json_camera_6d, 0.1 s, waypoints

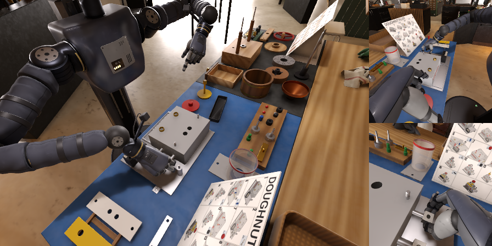R -65 153 656, 23 41 88, 82 40 -40, 16, tips 14 31 124, 24 62 125, 6 63 125, -10 43 56, -22 42 51. L -3 -279 790, -53 58 62, -5 -75 66, 72, tips 15 12 123, 15 -106 124, 6 -44 75, -10 -40 67, -21 -39 62. Base. Camera 625, -5 -66 -75
{"right": {"position": [-0.065, 0.153, 0.656], "rotation": [0.521, -0.819, 0.239, 0.821, 0.404, -0.403], "gripper": 0.016, "thumb": [0.014, 0.031, 0.124], "index": [0.024, 0.062, 0.125], "middle": [0.006, 0.063, 0.125], "ring": [-0.010, 0.043, 0.056], "little": [-0.022, 0.042, 0.051]}, "left": {"position": [-0.003, -0.279, 0.790], "rotation": [-0.847, -0.320, -0.425, -0.051, -0.747, 0.663], "gripper": 0.072, "thumb": [0.015, 0.012, 0.123], "index": [0.015, -0.106, 0.124], "middle": [0.006, -0.044, 0.075], "ring": [-0.010, -0.040, 0.067], "little": [-0.021, -0.039, 0.062]}, "base": [0.000, 0.000, 0.000]}

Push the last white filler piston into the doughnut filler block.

{"right": {"position": [-0.065, 0.153, 0.656], "rotation": [0.520, -0.820, 0.238, 0.821, 0.404, -0.403], "gripper": 0.003, "thumb": [0.015, 0.031, 0.124], "index": [0.024, 0.061, 0.125], "middle": [0.006, 0.062, 0.125], "ring": [-0.010, 0.043, 0.056], "little": [-0.021, 0.041, 0.052]}, "left": {"position": [0.002, -0.268, 0.787], "rotation": [-0.846, -0.320, -0.425, -0.050, -0.747, 0.663], "gripper": 0.056, "thumb": [0.015, 0.000, 0.125], "index": [0.015, -0.095, 0.126], "middle": [0.006, -0.044, 0.075], "ring": [-0.010, -0.040, 0.066], "little": [-0.021, -0.039, 0.060]}, "base": [0.000, 0.000, 0.000]}
